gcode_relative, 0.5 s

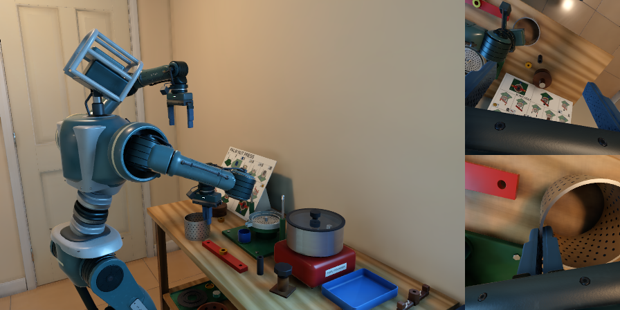R 380 -124 73, -1 0 -100, -28 96 0, 4. L 352 -15 462, 0 0 -100, 0 100 0, 110. Base. Camera -492 -1146 640, 69 69 -22, 70 -71 -2

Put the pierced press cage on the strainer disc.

T1 G91 G1 X22.9 Y-40.2 Z65.3 A0.0 B0.0 C0.0 S0.2
